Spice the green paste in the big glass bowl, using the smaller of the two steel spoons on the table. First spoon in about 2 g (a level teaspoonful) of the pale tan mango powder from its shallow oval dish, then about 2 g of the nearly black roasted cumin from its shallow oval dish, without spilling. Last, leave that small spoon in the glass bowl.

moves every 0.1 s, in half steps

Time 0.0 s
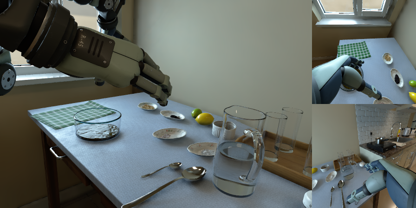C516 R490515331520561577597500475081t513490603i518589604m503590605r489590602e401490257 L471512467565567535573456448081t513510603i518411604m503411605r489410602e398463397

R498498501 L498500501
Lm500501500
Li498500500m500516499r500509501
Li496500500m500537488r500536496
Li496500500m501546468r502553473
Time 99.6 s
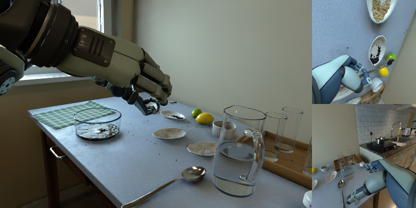C516 R490515331520561577597500476081t513490603i518589604m503590605r489590602e401490257 L509574498599489498489401491000t515468590i516458592m505462552r491464547e411505480

Lt501492496i502507495
L495494497500502500500
L486488496500504500500
L475480492500506500500
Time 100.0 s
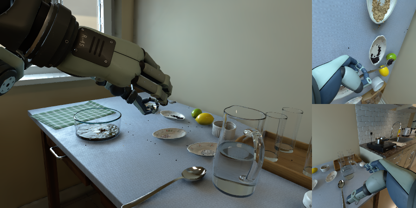C516 R490515331519561577597500476081t513490603i518589604m503590605r489590602e401490257 L507573497599489496489401491000t515468590i516458591m505462552r491464547e410504480

L460472486500510497500e485468491
L444468479500514497500e492450478
L429464473500516500500e500440466
L418462467500516500500i502508495e504440458
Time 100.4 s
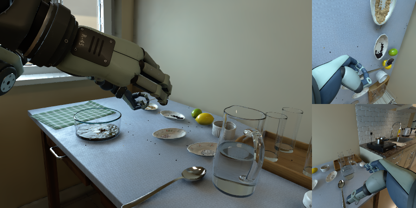C516 R490515331520561577597500476081t513490603i518589604m503590605r489590602e401490257 L495566493598489485488401492000t515468590i516458591m505462552r491464547e408494476

L411462462499516498500t501491495i502509494e510448455
L407468460499516498500t501489494e517460458
L405472457499516498500i502510493e512470467
L405476457500516497500e492476484
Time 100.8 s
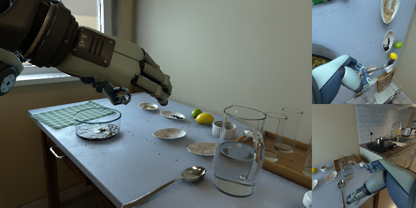C516 R490515331519561577597500476081t513490603i518589604m503590605r489590602e401491257 L475560484596488475487401494000t515468590i516458591m505462552r491464547e410484467

L406480455500516497500
L403486455499516498500
L403490455499516498500e458486506
L406496455499518498500e459492510
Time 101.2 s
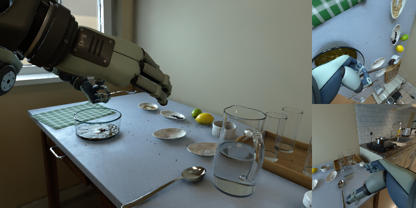C516 R490515331519561577597500476081t513490603i518589604m503590605r489590602e401490257 L454557474593487464485401496000t515468590i516458591m505462552r491464547e403480466

L408504457500520500500
L409512461500520503500
L413518463499520508500
L420520465501516514500
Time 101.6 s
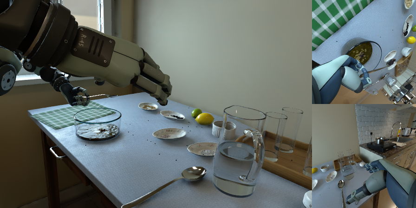C516 R490515331520561577597500476081t513490603i518589604m503590605r489590602e401490257 L435560466588491452489401498000t515468590i516458591m505462552r491464547e398480468

L429520470502514522500
L440518474502512527500
L454514479504508533500
L470508486508506535500
